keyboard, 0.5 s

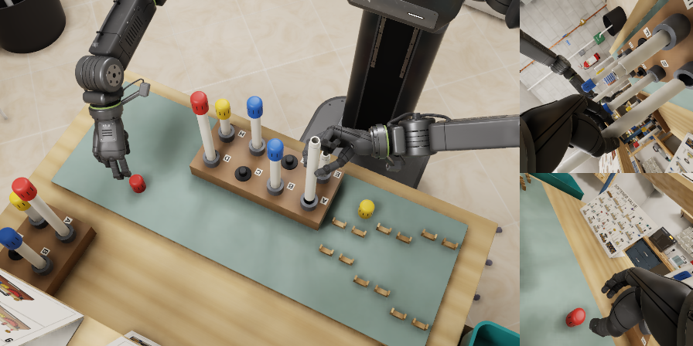R -311 1020 557, 0 100 0, 4 0 -100, 42, tips 13 12 104, 20 67 105, 5 67 106, -8 34 55, -18 34 49. L 77 933 496, -76 13 -64, 65 -1 -76, 16, tips 13 -24 105, 21 -52 106, 5 -53 105, -8 -36 47, -18 -35 43. Base. Camera 1155, -2 89 46, 100 3 0

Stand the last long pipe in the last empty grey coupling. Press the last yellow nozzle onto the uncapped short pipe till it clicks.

R> d1 f28 L> x14
